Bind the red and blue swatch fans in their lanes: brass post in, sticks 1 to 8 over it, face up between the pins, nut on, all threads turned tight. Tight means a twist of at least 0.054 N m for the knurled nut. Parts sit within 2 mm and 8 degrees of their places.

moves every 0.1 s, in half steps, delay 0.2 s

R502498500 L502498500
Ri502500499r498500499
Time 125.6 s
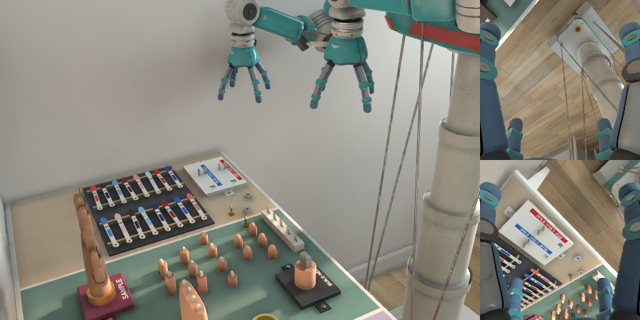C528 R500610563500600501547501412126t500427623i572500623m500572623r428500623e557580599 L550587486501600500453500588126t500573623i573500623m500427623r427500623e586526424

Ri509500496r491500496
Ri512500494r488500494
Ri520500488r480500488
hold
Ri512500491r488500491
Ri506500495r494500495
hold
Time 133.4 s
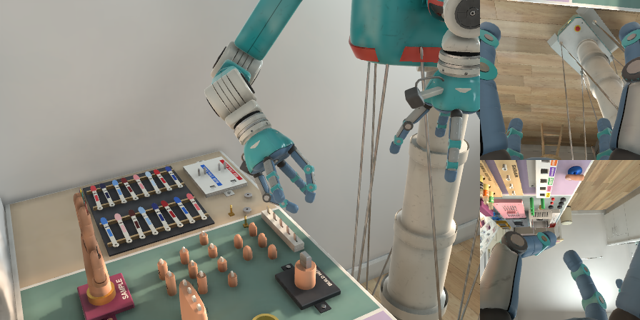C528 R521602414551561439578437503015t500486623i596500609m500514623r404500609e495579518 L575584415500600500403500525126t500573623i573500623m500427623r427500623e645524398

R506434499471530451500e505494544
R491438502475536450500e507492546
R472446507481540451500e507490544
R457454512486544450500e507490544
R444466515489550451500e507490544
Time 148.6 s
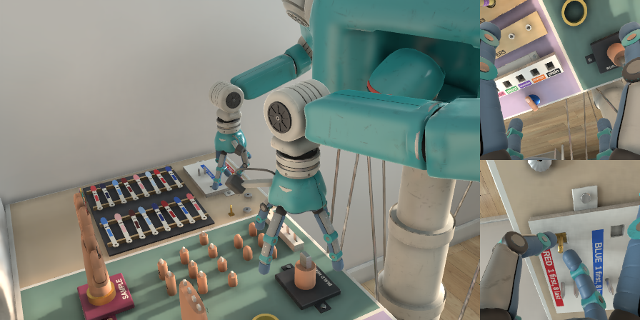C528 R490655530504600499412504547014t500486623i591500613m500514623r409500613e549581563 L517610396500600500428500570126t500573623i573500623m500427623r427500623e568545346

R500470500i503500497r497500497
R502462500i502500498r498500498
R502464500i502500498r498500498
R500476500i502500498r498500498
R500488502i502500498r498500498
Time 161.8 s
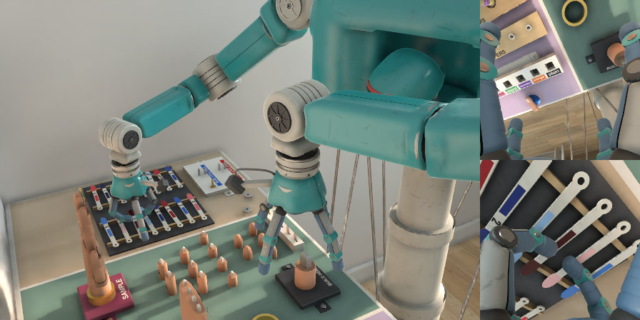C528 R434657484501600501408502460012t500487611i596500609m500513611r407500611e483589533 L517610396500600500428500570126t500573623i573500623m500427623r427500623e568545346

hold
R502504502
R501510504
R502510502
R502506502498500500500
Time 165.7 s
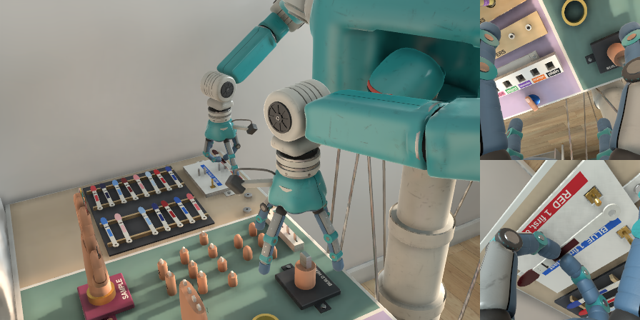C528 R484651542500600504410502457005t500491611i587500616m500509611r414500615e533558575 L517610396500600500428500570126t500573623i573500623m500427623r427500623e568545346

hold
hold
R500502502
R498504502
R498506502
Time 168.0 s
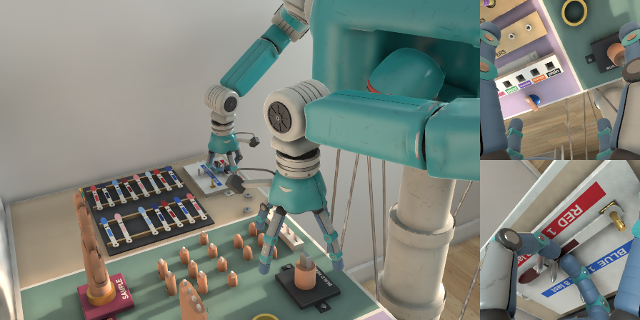C528 R484660543499600506410502457005t500491611i587500616m500510611r414500615e533565573 L517610396500600500428500570126t500573623i573500623m500427623r427500623e568545346

Rt500497500m500503500
Rt500496500m500504500
hold
hold
hold
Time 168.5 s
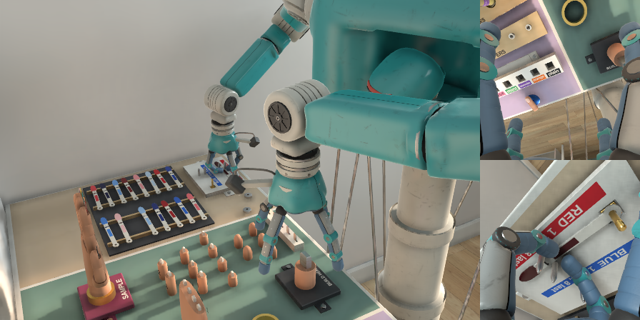C528 R484660543499600506410502457010t500489611i587500616m500512611r414500615e533565573 L517610396500600500428500570126t500573623i573500623m500427623r427500623e568545346

R500486502
R496466499
R475456493i502500499r498500499
R442464482498498500500i506500496r495500497
R414478472496498499500i507500495r494500496
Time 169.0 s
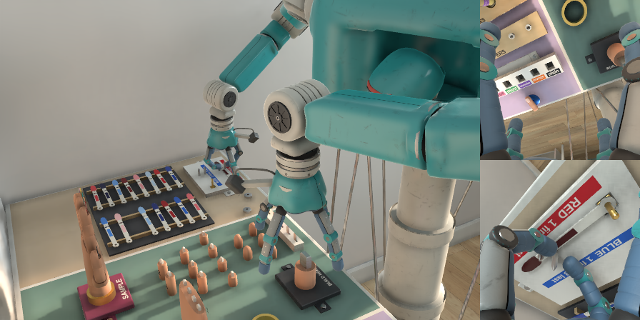C528 R483656543499600506410502457013t500487611i587500616m500513612r414500615e533563573 L517610396500600500428500570126t500573623i573500623m500427623r427500623e568545346

R398490469i506500495r494500496e421530478
R394494469498498500500r495500496e418534471
R394496469496498499500i503500497r496500497
R394498469
R394498469498498500500
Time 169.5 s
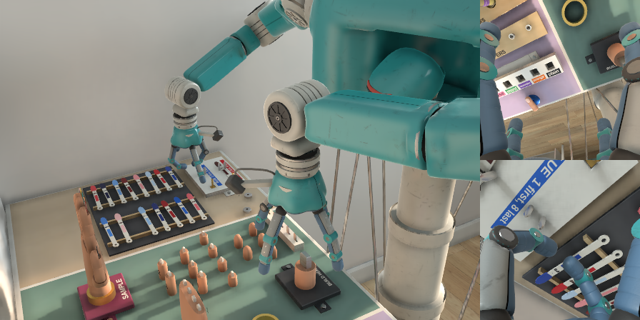C528 R458652535499600504411501455013t500487611i594500611m500514612r406500610e515566570 L517610396500600500428500570126t500573623i573500623m500427623r427500623e568545346

R398496469498498498500i503500497
R400496470496498499500
R414502472
R433512478498500500500
R454520485
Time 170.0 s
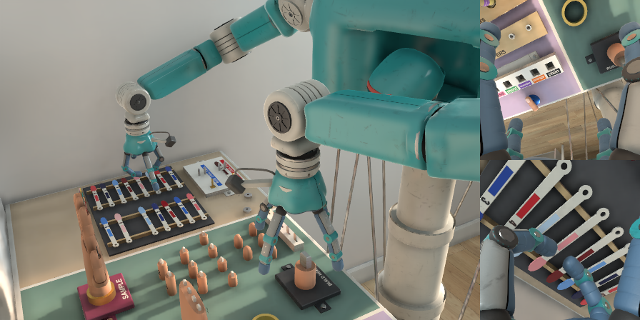C528 R430652527501600501411501454013t500487611i593500611m500514612r404500609e493573556 L517610396500600500428500570126t500573623i573500623m500427623r427500623e568545346

R479526494
R496522499
hold
hold
hold
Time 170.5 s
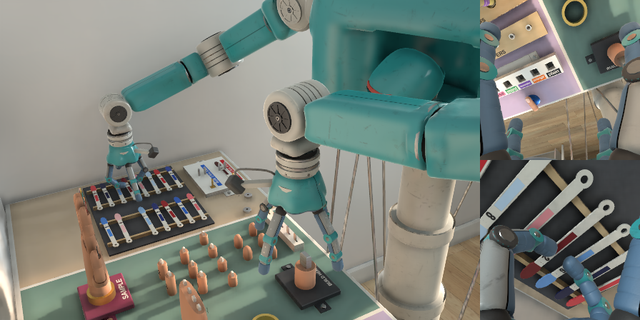C528 R422658524501600501411502454013t500487611i593500611m500514612r404500609e485579547 L517610396500600500428500570126t500573623i573500623m500427623r427500623e568545346

R500504502500498500500
R500510502
R500510500
R500506500
R500502500
hold
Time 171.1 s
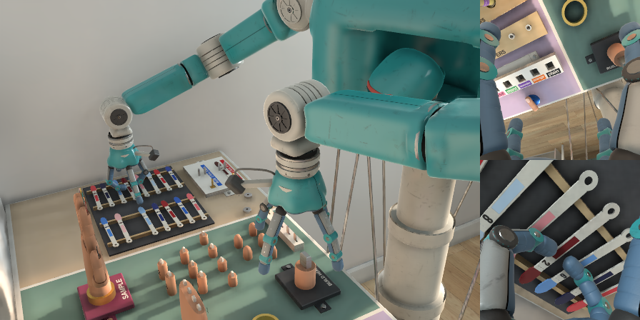C528 R422660524501600501412502453013t500487611i593500611m500514612r404500609e485580545 L517610396500600500428500570126t500573623i573500623m500427623r427500623e568545346

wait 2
Rt500505500i503500497m500494500
hold
Rt500505500
Rt500505500m500494499
Rt500502499m500497498
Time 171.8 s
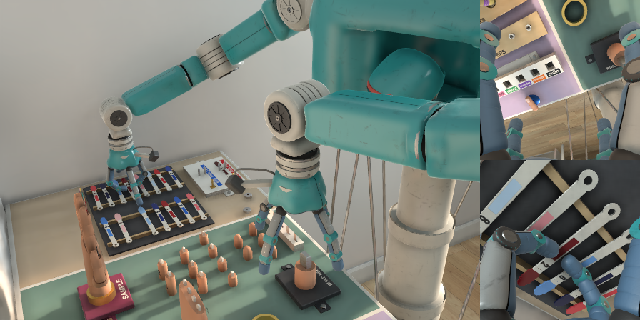C528 R422660524501600501412502453007t500490611i593500611m500510612r404500609e485580545 L517610396500600500428500570126t500573623i573500623m500427623r427500623e568545346

Rt500502497i501500499m500495496r502500502
R500494500i499500500r503500503
R500480500i499500501r504500503
R507462504m500496497r504500503
R521448508
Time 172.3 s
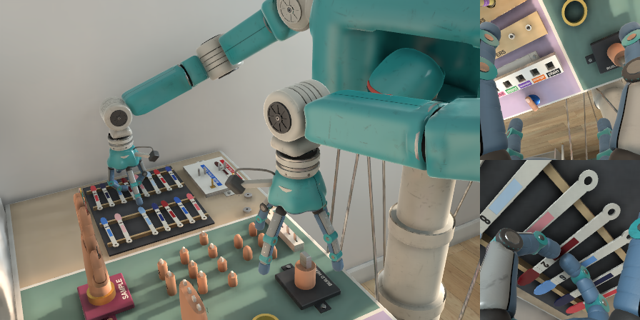C528 R422660524501600501412502453005t500491612i592500612m500509612r405500610e485580545 L517610396501600500428500570126t500573623i573500623m500427623r427500623e568545346

R546454515502500500500t500503498i500500499r504500503
R575474523502502500500i499500500r505500503
R596492529
R602498531500502500500i496500503
R604498531
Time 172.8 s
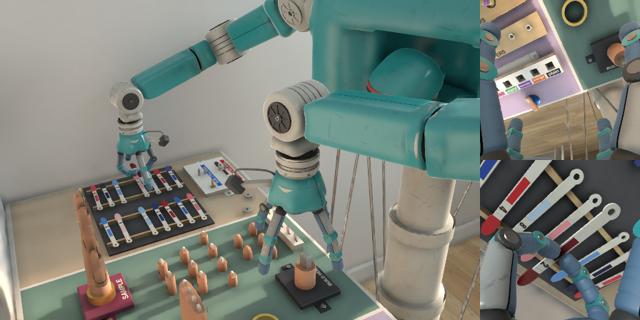C528 R431650527501600502411502454005t500491611i590500613m500509612r411500614e492573556 L517610396501600500428500570126t500573623i573500623m500427623r427500623e568545346

R602498533502502500500
R602498533
R602500531502502500500
R596500529
R587498526
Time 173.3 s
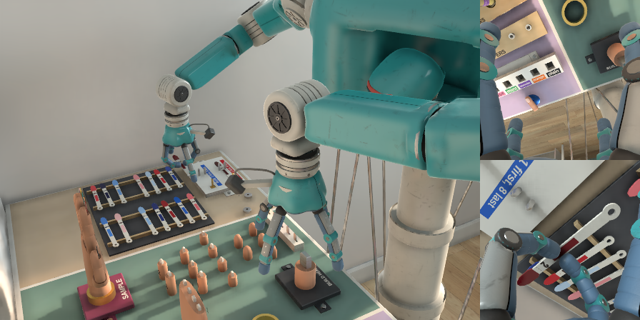C528 R459650535501600503411502455005t500491611i586500616m500509612r414500616e513565570 L517610396501600500428500570126t500573623i573500623m500427623r427500623e568545346

R573500523500502500500
R560504518
R542508513
R523514507
R507512504
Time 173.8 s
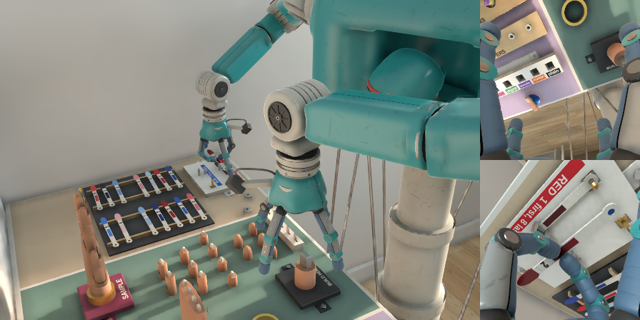C528 R481651542500600503410502457005t500491611i586500616m500509612r414500616e531559574 L517610396501600500428500570126t500573623i573500623m500427623r427500623e568545346

R502506502
hold
hold
hold
R500500500502500502500
R500502500
